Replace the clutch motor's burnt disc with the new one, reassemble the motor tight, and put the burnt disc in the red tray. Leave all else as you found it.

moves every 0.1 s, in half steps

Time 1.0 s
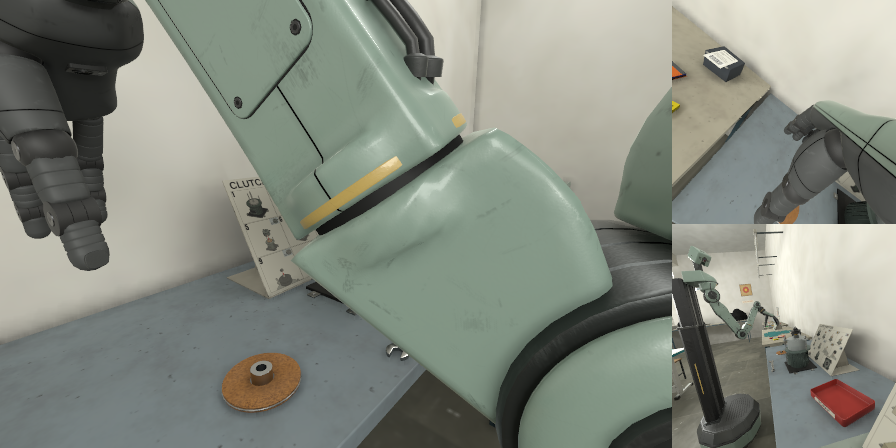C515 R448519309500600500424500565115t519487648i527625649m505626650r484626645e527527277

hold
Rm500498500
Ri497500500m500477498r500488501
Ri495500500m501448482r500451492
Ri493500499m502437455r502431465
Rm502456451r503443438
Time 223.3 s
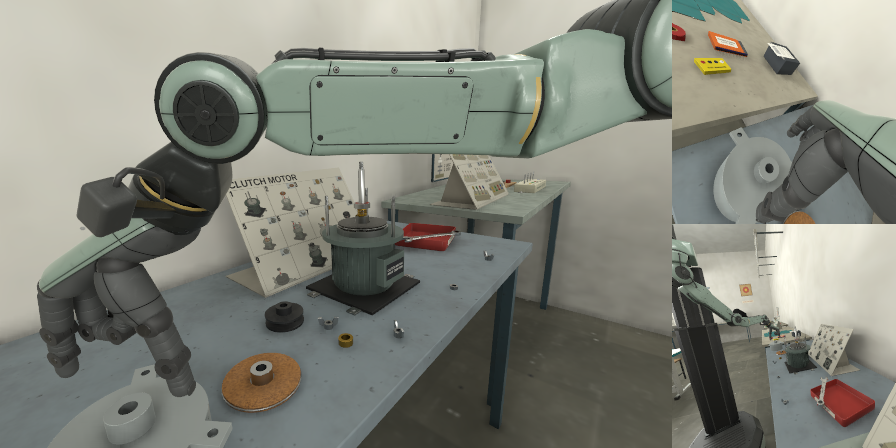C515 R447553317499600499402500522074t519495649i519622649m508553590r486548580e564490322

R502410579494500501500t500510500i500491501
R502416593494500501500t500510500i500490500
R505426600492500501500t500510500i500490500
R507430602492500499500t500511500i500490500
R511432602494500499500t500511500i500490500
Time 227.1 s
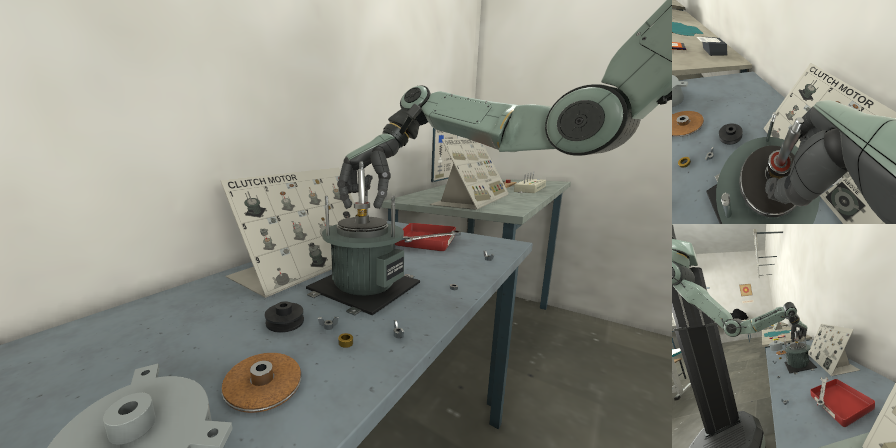C515 R515537431492594467402500522030t520522649i520589650m508553590r486548579e600500379

Rt500504500i500495500
Rt500504500i500495500
Rt500504500i500495500
Rt500504500i500495500
Rt500504500i500495500
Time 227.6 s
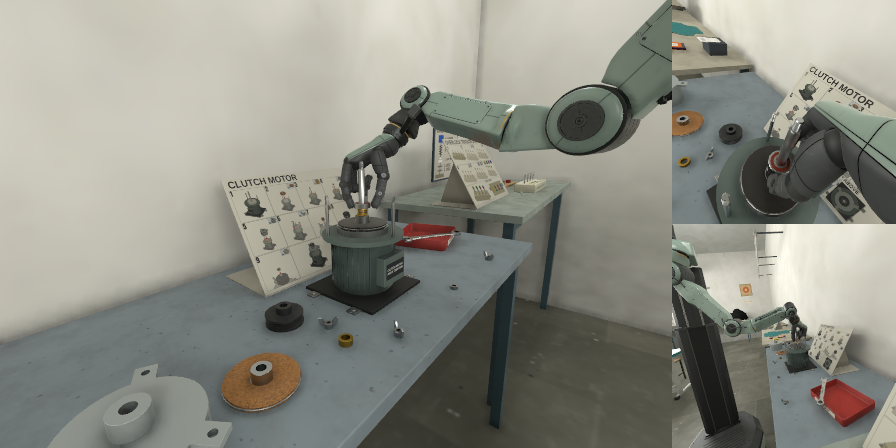C515 R515537431492594467402500522021t520528649i520582650m508553590r486548579e600500379

Rt500504500i499500500
Rt499500500i500498500
Rt500504499i501493499m500500499
Rt501509498i502488497m500499496r500500497
Rt501512497i502485496r500500496
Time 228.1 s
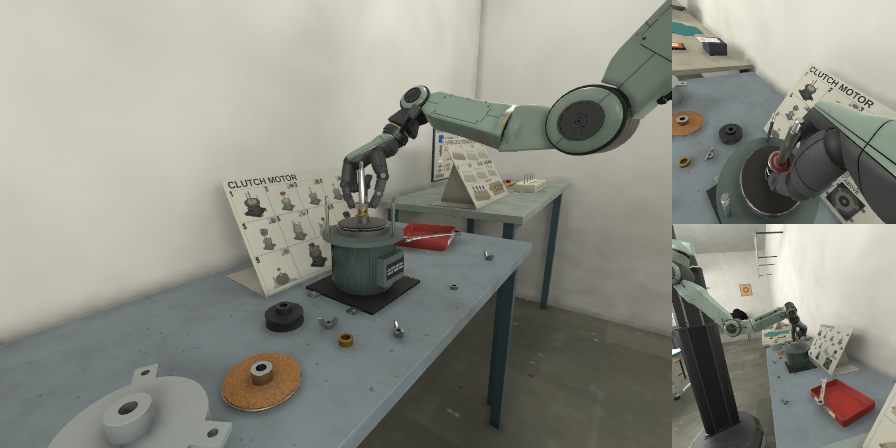C515 R514537431492594467402500522017t520531648i520580650m508552587r486548578e600500379

Rm500500496
R502494498i502487497m500500496r500500497
R502486500m500500496r500500497
R502478500m500500496r500500497
R502474500m500500496r500501497
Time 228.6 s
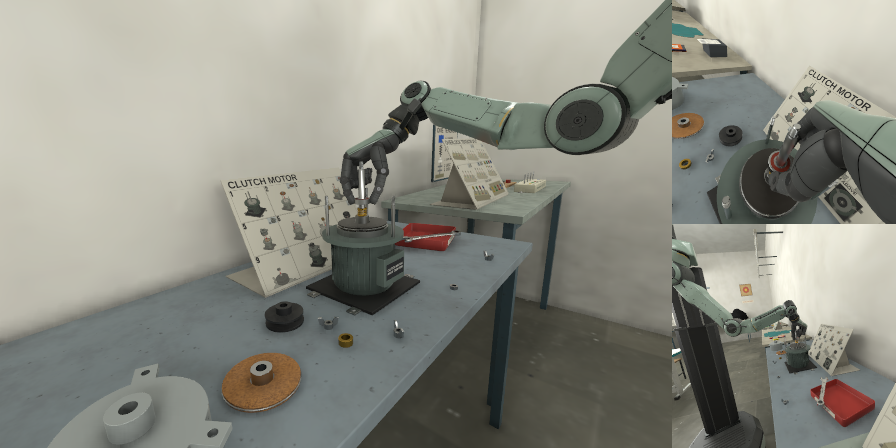C515 R515534431492594467402500522016t519531648i521581650m508552581r487548573e600500380

R500462500
R500448500t502511498m500500496r500501497
R502440500
R502438498m500501498r500501497
R502436500
